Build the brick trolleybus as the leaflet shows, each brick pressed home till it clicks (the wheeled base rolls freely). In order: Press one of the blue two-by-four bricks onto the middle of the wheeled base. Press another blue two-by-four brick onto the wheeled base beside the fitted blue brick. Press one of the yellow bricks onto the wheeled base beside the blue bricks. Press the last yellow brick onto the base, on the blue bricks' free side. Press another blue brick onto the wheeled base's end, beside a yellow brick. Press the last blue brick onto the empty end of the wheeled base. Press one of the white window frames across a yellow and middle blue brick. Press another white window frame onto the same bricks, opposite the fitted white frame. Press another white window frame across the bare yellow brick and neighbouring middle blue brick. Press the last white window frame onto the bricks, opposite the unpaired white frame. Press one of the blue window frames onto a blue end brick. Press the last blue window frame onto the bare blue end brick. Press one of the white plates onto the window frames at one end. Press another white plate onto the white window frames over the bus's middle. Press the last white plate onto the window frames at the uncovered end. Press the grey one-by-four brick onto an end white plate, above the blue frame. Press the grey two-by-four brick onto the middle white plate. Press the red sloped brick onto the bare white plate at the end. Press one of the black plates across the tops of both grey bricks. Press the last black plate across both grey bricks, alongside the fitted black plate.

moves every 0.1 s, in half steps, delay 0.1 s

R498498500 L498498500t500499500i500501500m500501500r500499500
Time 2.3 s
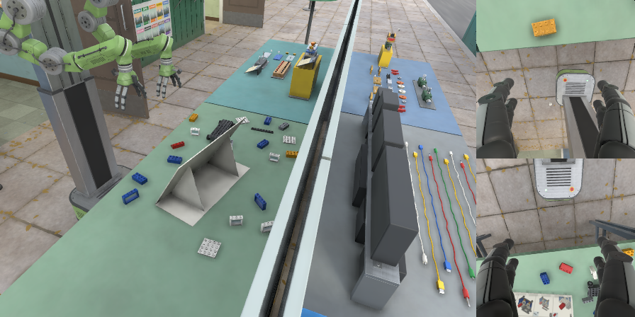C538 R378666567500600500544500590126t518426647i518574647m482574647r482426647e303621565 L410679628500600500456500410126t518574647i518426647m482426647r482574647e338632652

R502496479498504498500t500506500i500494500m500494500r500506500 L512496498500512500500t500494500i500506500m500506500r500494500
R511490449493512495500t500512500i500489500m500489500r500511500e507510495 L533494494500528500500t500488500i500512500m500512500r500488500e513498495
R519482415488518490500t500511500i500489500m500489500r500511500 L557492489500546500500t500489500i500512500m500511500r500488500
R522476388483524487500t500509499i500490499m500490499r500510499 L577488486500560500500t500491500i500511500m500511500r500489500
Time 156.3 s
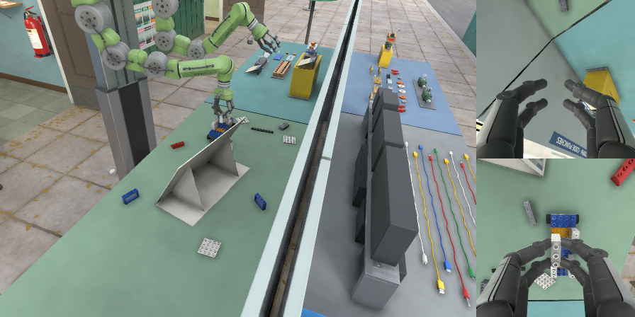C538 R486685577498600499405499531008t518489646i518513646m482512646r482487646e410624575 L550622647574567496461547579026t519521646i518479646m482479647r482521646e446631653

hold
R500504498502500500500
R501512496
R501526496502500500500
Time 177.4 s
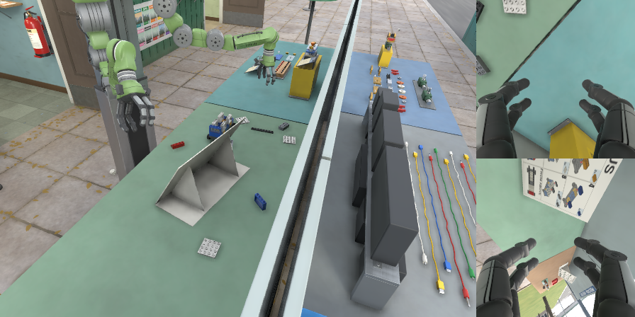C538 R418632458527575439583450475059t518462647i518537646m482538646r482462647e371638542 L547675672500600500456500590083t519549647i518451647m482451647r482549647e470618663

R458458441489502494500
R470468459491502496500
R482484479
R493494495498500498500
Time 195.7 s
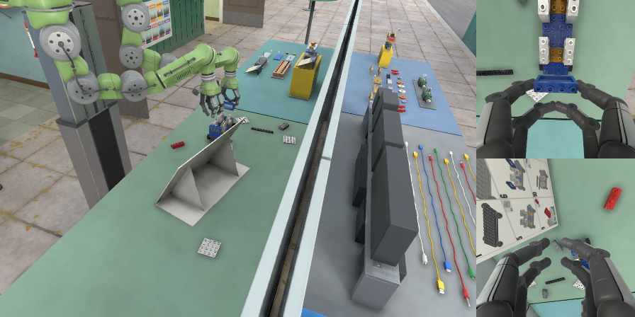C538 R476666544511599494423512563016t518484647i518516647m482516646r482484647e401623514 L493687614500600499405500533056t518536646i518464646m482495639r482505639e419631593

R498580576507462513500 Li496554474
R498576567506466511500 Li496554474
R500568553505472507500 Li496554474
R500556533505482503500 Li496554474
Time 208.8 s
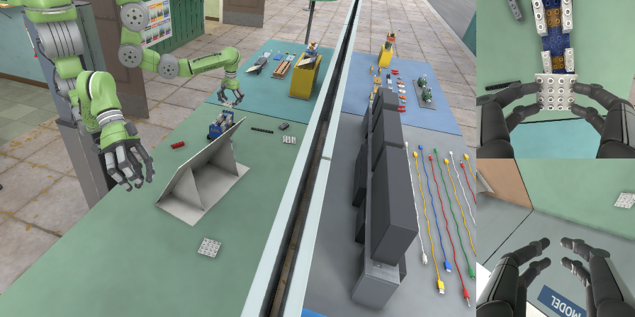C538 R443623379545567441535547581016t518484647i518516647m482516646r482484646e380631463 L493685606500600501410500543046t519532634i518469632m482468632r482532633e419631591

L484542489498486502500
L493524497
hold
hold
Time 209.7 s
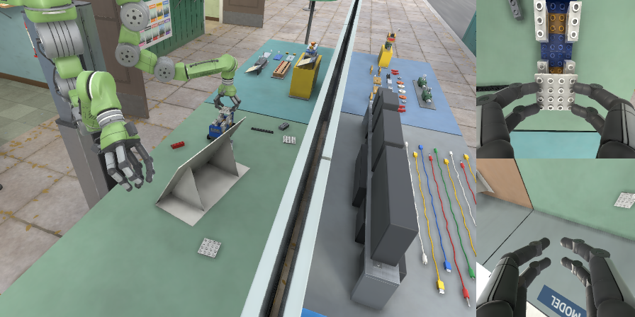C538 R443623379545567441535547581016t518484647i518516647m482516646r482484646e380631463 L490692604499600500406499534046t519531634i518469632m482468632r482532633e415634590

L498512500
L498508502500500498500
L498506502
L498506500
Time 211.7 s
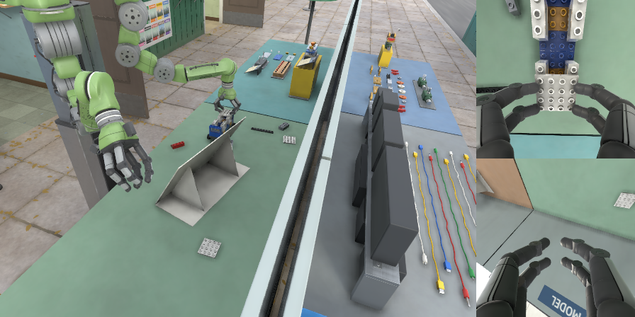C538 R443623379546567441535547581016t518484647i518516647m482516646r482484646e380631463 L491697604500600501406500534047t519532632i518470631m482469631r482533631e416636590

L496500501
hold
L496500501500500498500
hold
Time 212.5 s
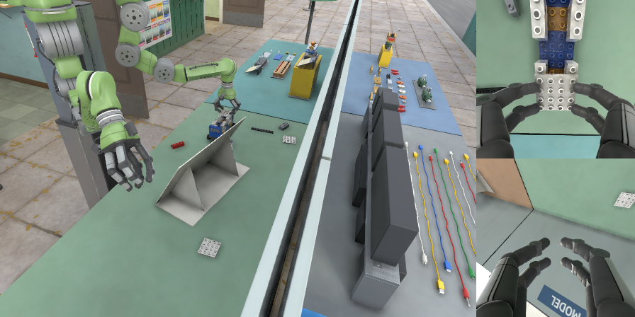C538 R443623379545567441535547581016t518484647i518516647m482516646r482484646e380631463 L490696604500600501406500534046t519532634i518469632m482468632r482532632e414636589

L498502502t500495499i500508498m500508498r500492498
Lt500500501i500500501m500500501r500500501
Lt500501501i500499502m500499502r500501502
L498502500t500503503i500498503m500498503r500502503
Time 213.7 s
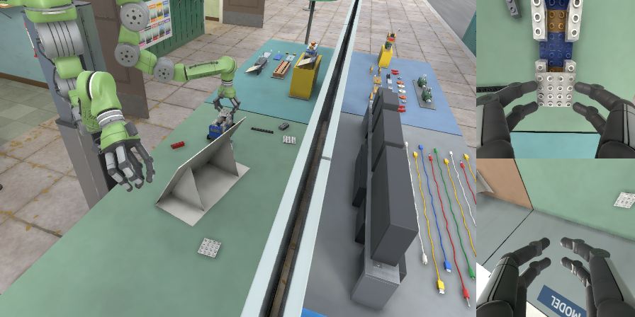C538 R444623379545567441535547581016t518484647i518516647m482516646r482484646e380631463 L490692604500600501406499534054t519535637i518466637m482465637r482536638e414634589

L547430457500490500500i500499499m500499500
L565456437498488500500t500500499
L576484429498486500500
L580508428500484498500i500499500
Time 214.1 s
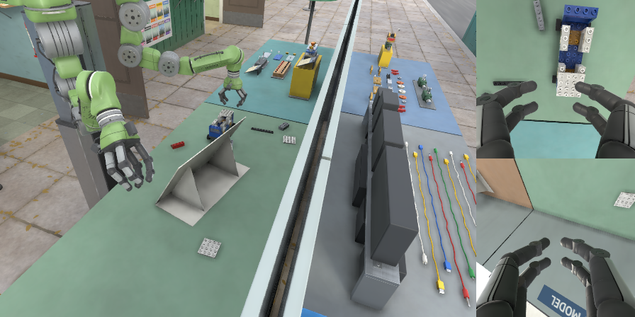C538 R443623379545567441535547581016t518484647i518516647m482516646r482484646e380631463 L500678595500600501404499528055t519536637i518464637m482464637r482536637e424626588

L571536436500486498500
L557564447500490498500
L543580459497492496500t500501500
L533582469497492496500
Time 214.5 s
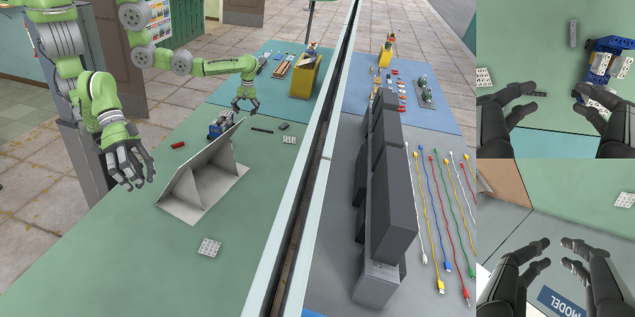C538 R444623379545567441535547581016t518484647i518516647m482516646r482484646e380631463 L516686581499600501402499518056t519536637i518464637m482464637r482536637e439624583

L523570479
L515554485499498496500
L509534492
L502514498500498498500
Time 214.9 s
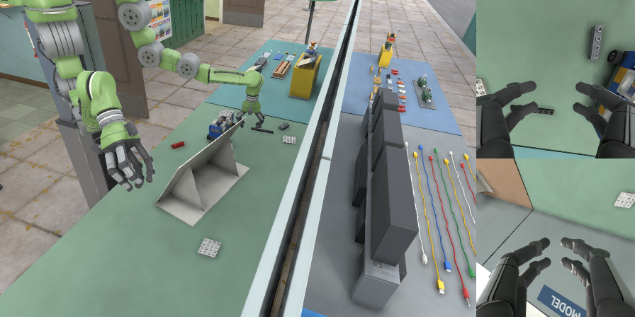C538 R443623379545567441535547581016t518484647i518516647m482516646r482484646e380631463 L522701575499600500401499514057t519537637i518464637m482464637r482536637e446626581

hold
hold
hold
L498500502
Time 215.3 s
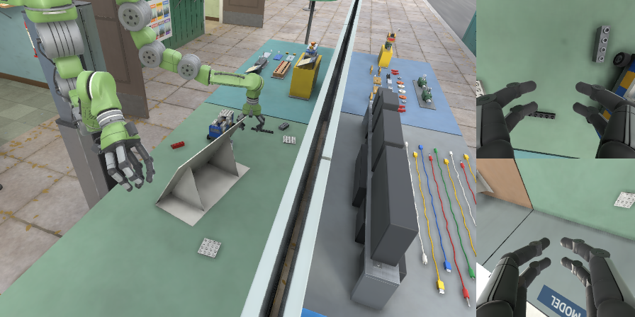C538 R443623379545567441535547581016t518484647i518516647m482516646r482484646e380631463 L522702574500600500401500513057t519537637i518464637m482464637r482536637e446626581

hold
L499500504
hold
hold
hold
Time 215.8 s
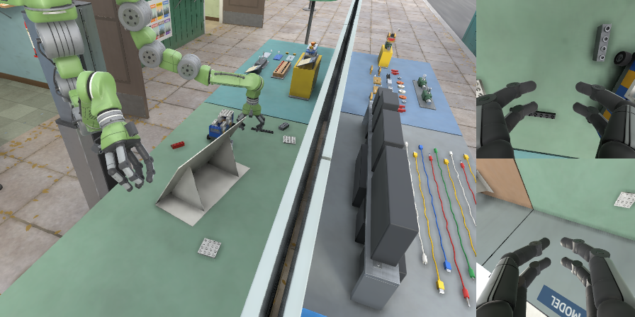C538 R444623379545567441535547581016t518484647i518516647m482516646r482484646e380631463 L522703575500600500401500513057t519537637i518464637m482464637r482536637e446626581

B503501500
B510504500
B520509500
B529513500
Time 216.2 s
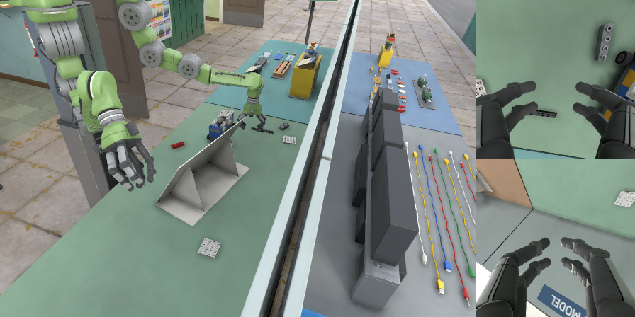C538 R445622379546567441536547581016t518484647i518516647m482516646r482484646e381631463 L524702575501600500401501513057t519537637i518464637m482464637r482536637e448626581

B537516500
B544518500
B548520500
L500500500 B549521500
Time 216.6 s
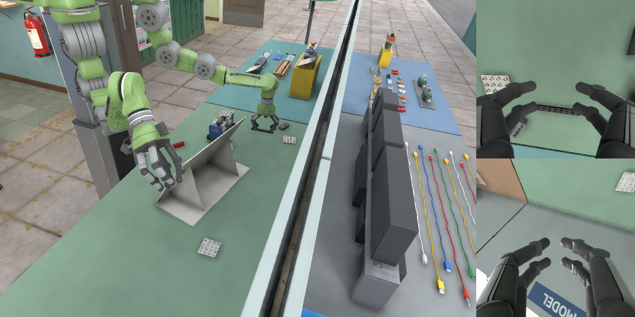C538 R465623380545567441535547581016t518484647i518516647m482516646r482484646e398631464 L543703576500600500401500513057t519537637i518464637m482464637r482536637e465626582

B548521500
B545519500
B540517500
B534514500
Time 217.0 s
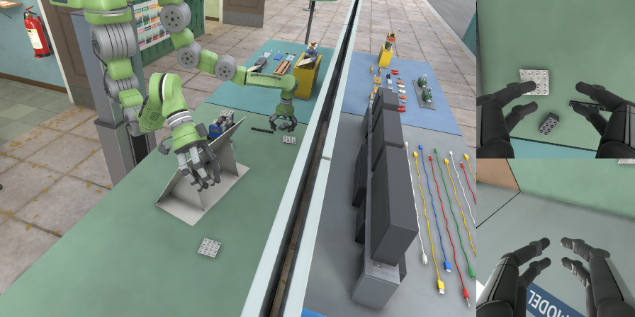C538 R487623381545567441535547581016t518484647i518516647m482516646r482484646e420631465 L566703577500600500401500513057t519537637i518464637m482464637r482536637e487626583

B526511500
B516507500
B506503500
hold
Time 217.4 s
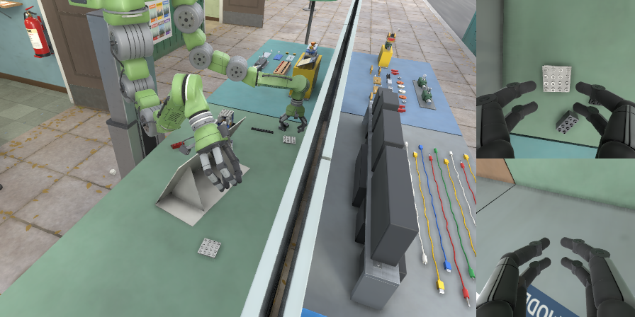C538 R499623382545567441535547581016t518484647i518516647m482516646r482484646e433631466 L577704577500600500401500513057t519537637i518464637m482464637r482536637e499626583

hold
hold
hold
hold
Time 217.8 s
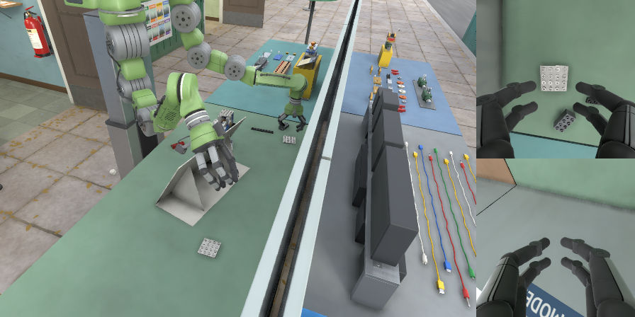C538 R496622382546567441536547581016t518484647i518516647m482516646r482484646e433631466 L575702577501600500401501513057t519537637i518464637m482464637r482536637e500626583

hold
hold
hold
hold
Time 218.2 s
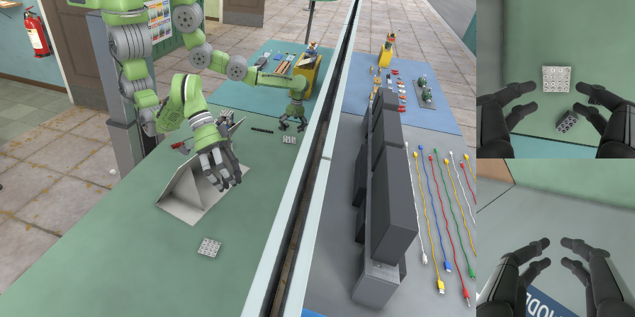C538 R498623382545567441535547581016t518484647i518516647m482516646r482484646e433631466 L576703577500600500401500513057t519537637i518464637m482464637r482536637e500626583

L496524501
L498554498
L498566498
L498562498
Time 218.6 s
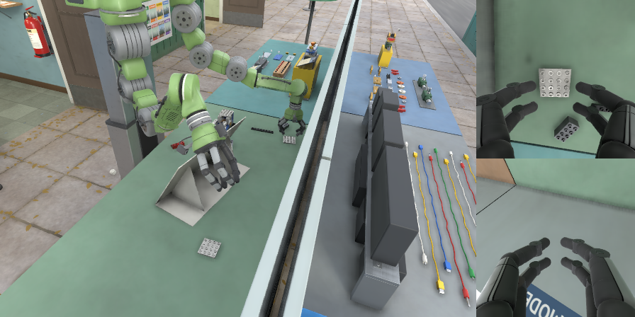C538 R497623382545567441535547581016t518484647i518516647m482516646r482484646e433631466 L576710577500600500401500513057t519537637i518464637m482464637r482536637e501627583

L496542501
L496520501
L496504501500498498500
L496500501
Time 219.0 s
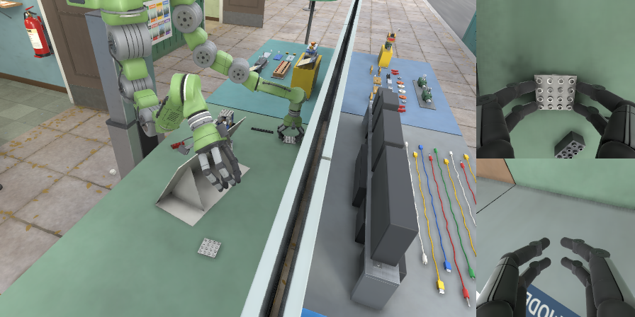C538 R497623382545567441535547581016t518484647i518516647m482516646r482484646e433631466 L576718577500600500401500513057t519537637i518464637m482464637r482536637e503629583

hold
Lt500498497i500503496m500502496r500498496
Lt500491494i500508494m500508494r500492494
Lt500488495i500512495m500512495r500488495
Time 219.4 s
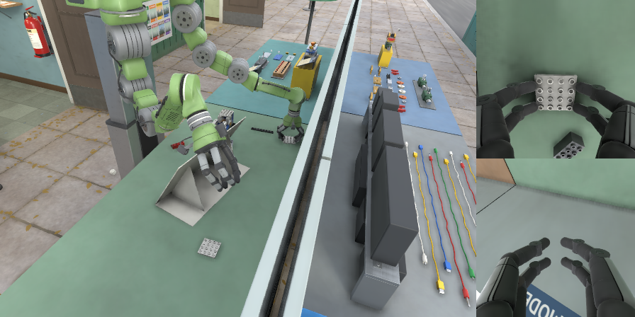C538 R497623382545567441535547581016t518484647i518516647m482516646r482484646e433631466 L576718577500600500401500512053t519535635i518466635m482466634r482535635e503629583

Lt500491497i500510497r500490497
Lt500503503i500501499m500503499r500498499
Lt500499502i500509497m500510497r500491497
Lt500493499i500515494m500516494r500484494
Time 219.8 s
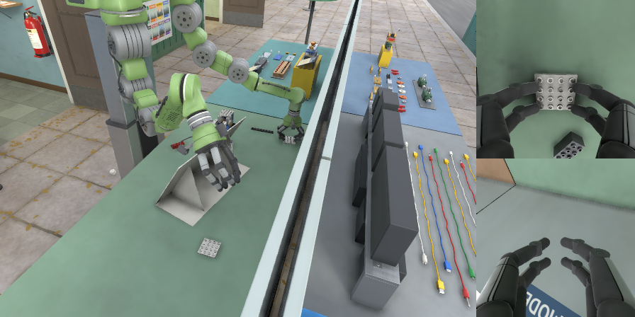C538 R497623382545567441535547581016t518484647i518516647m482516646r482484646e433631466 L576718577500600500401500512046t519531634i518469632m482468633r482532633e503629583

Lt500490497i500515494m500517494r500482493
Lm500516494
L498492500
L498480500
L498460500
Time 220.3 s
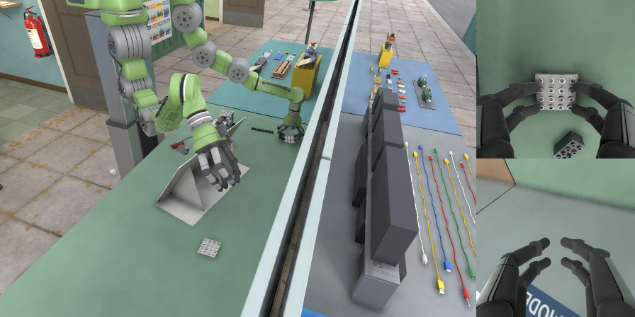C538 R497623382545567441535547581016t518484647i518516647m482516646r482484646e433631466 L576717577500600500401500512046t519532635i518470632m482469632r482533633e503629583

L496444503
L496440503
L498448500
L498470500
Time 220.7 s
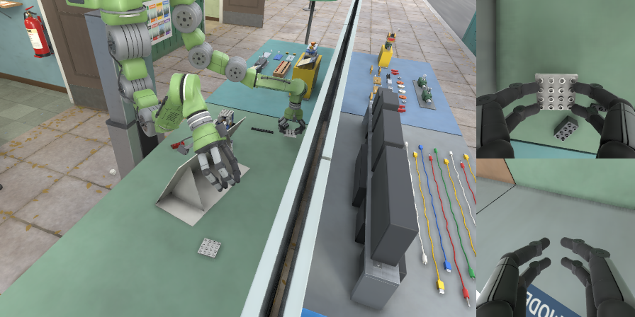C538 R497623382545567441535547581016t518484647i518516647m482516646r482484646e433631466 L576706577501600500401501512046t519532635i518470632m482469632r482533633e500628583

hold
hold
hold
Lt500489496i500514495
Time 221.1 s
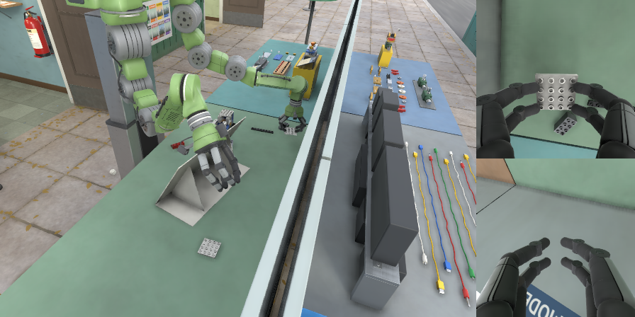C538 R497623382545567441535547581016t518484647i518516647m482516646r482484646e433631466 L576704577500600500401500512046t519532635i518470632m482469632r482533633e500627583

B496494500
B490484500
B483472500
B476462500
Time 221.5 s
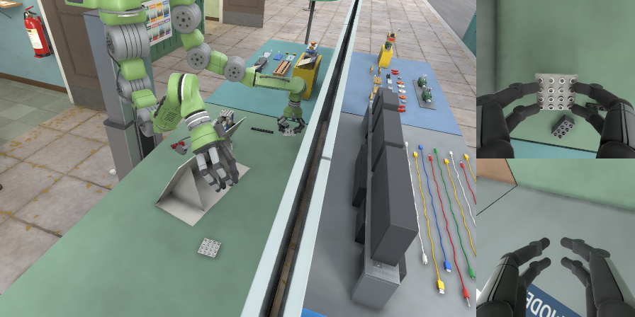C538 R495622380545567441535548581016t518484647i518516647m482516646r482484646e431631464 L573705575500600500401500512046t519532635i518470632m482469632r482533633e497627581

L488488490 B471454500
B468449500
B467447500
B468448500
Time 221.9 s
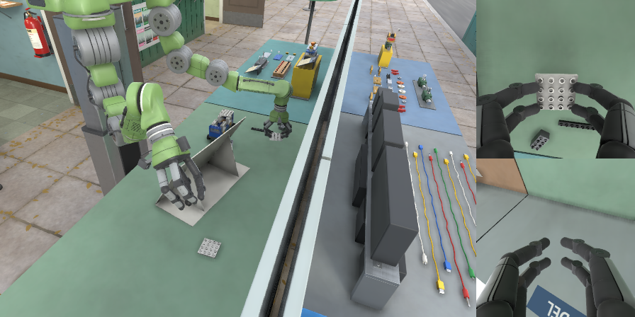C538 R473623364545567441536547581016t518484647i518516647m482516646r482484646e413631450 L552703559501600500401501512046t519532635i518470632m482469632r482533633e479627568

B470451500
B474458500
Lt500488495i500514496m500516495 B479467500
B486477500
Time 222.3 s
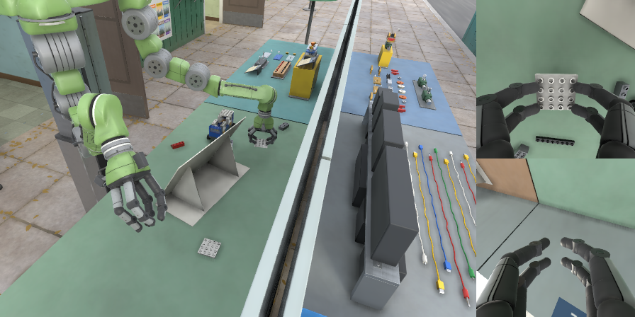C538 R455623349546567442535547581016t518484647i518516647m482516646r482484646e394631435 L534704544501600501401501512046t519532635i518470632m482469632r482533633e460626552

B493488500
hold
hold
hold
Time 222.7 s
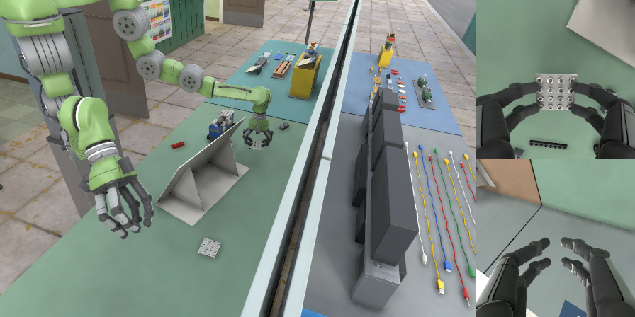C538 R452623346545567441535547581016t518484647i518516647m482516646r482484646e388631430 L530704541500600500401500512046t519531634i518469633m482468633r482532632e454626548

hold
hold
Lt500489495i500516495m500517494r500483495
hold
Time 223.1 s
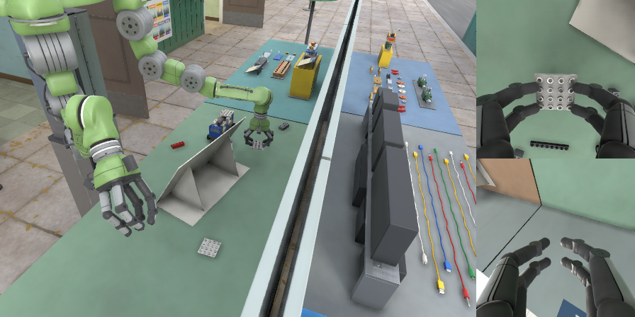C538 R452623347545567441535547581016t518484647i518516647m482516646r482484646e388631430 L530704542500600500401500512046t519531634i518469633m482468633r482532632e454627548

hold
hold
L499496506
L490474520500502500500
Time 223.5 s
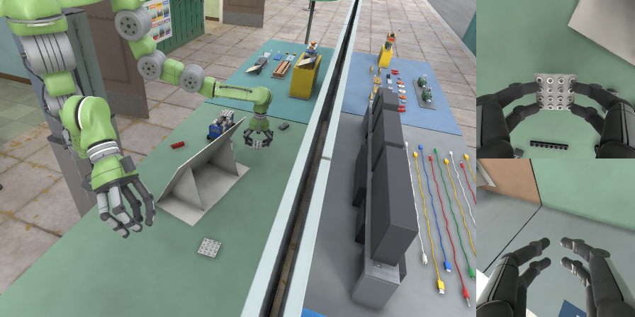C538 R452623346545567441535547581016t518484647i518516647m482516646r482484646e388631430 L530704542500600500401500512046t519531634i518469633m482468633r482532633e454626548

L478448537500504500500
L465424553500506500500
L456412567500508500500
L446420579500510502500
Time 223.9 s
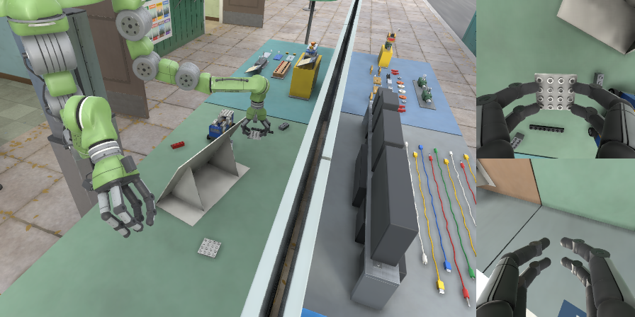C538 R452623346545567441535547581016t518484647i518516647m482516646r482484646e388631430 L525692550501600500401501516046t519531634i518469633m482468633r482532633e448626551

L435438589501510504500
L424464594501510504500
L414486596501512504500
L407504591501512504500
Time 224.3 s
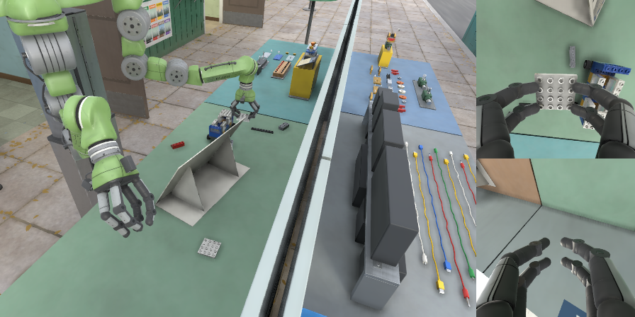C538 R452623346545567441535547581016t518484647i518516647m482516646r482484646e388631430 L508680572500600500403500525046t519531634i518469633m482468633r482532633e432625558

L403516581500512502500
Re502498500 L407528568500512502500e438530504
Re500496500 L419536554501510504500e449532499
R498500500 L444544535501506504500
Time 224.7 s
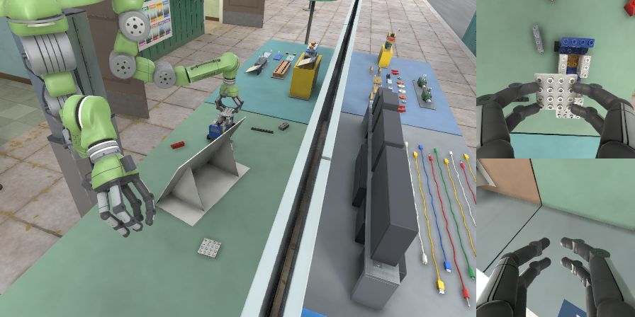C538 R451623346545567441535547581016t518484647i518516647m482516646r482484646e388630430 L491684585500600500405500532046t519531634i518469633m482468633r482532633e421629559

L469542520
L487526508
hold
L498500500
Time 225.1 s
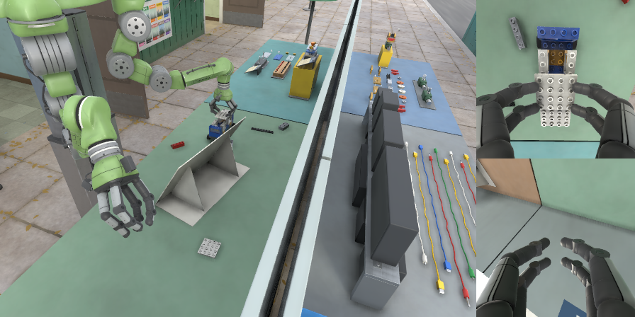C538 R452623346545567441535547581016t518484647i518516647m482516646r482484646e388630430 L486691589498600500406498533046t519531634i518469633m482468633r482532633e416634559

hold
hold
hold
L498500500
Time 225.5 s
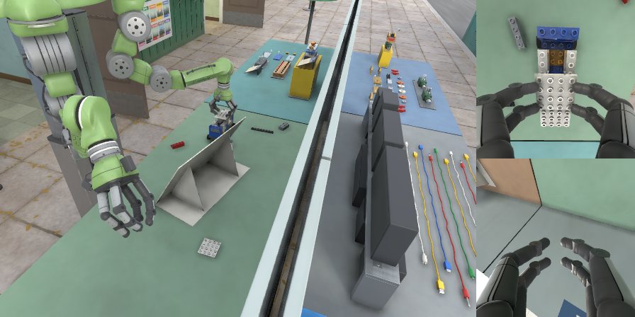C538 R451623346545567441535547581016t518484647i518516647m482516646r482484646e388630430 L485691589498600500406498533046t519531634i518469633m482468633r482532633e416634559

hold
Lm500518493r500484496
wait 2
L495504497499502496500
L491510494501502494500
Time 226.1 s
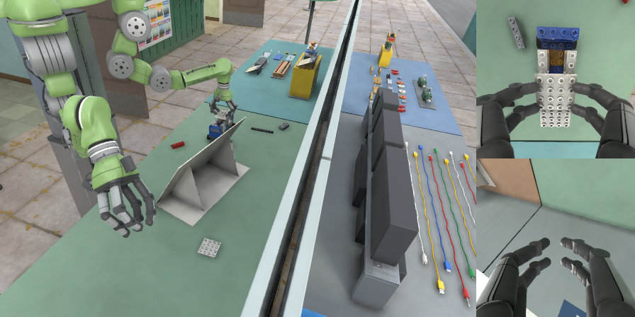C538 R452623346545567441535547581016t518484647i518516647m482516646r482484646e388630430 L485692589498600500406498533046t519531634i518469633m482468633r482532633e416634559

L493510495
L498508498500500498500
L498506500
L498506502
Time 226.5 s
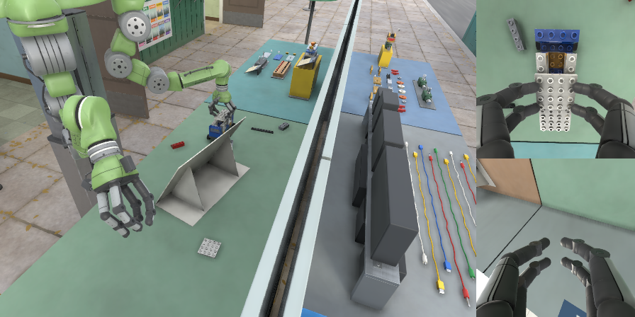C538 R451623346545567441535547581016t518484647i518516647m482516646r482484646e388630430 L485694588501600501406501534046t519531634i518469633m482468633r482532633e413635558

L499504504
hold
L498500502
hold
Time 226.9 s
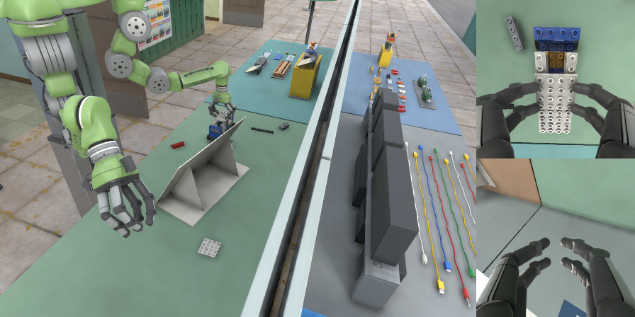C538 R452623346545567441535547581016t518484647i518516647m482516646r482484646e388630430 L485695588501600500406501534046t519531634i518469633m482468633r482532633e413635558

L498502502
L498504502
hold
L496502503
L498502502
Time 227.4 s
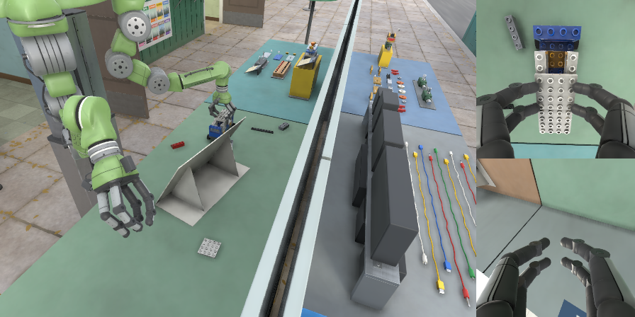C538 R451623346545567441535547581016t518484647i518516647m482516646r482484646e388630430 L485695589501600500406501534046t519531634i518469633m482468633r482532633e413636558

L502504500
L500510500
L498516500i500515496
L498522500
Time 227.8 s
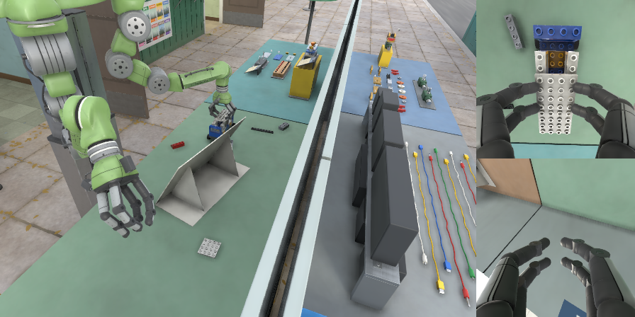C538 R451623346545567441535547581016t518484647i518516647m482516646r482484646e388630430 L485695589501600501406501534046t519531634i518469633m482468633r482532633e414636558

L498526500
L498528498500500500500t500491498i500516493r500482493
L498532498502500500500
L498532500496500501500
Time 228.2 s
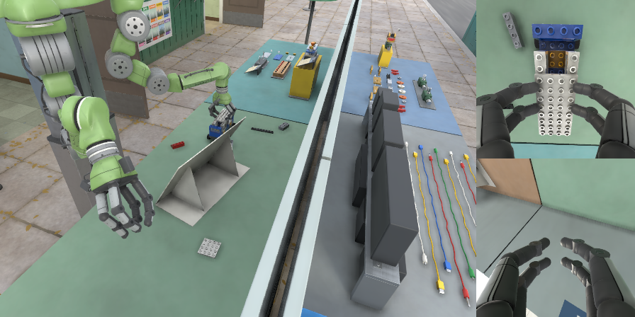C538 R451623346546567441535547581016t518484647i518516647m482516646r482484646e388630430 L485696589502600502406501534046t519532633i518469632m482468633r482532633e414636558

L498530500491500504500
hold
L496528499498500500500
L495514497500500500500
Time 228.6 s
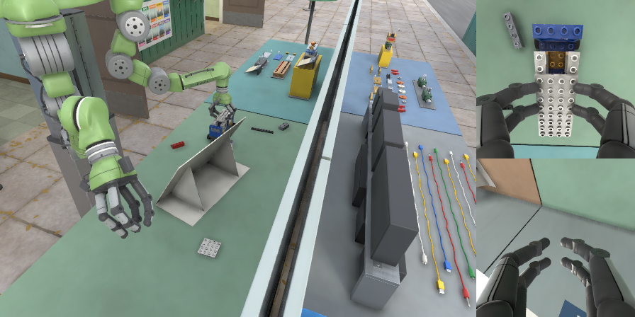C538 R451623346546567441535547581016t518484647i518516647m482516646r482484646e388630430 L485697589501600500406501534047t519532633i518469632m482468632r482533631e415636559

L495502497
L498500500
L498500500
hold
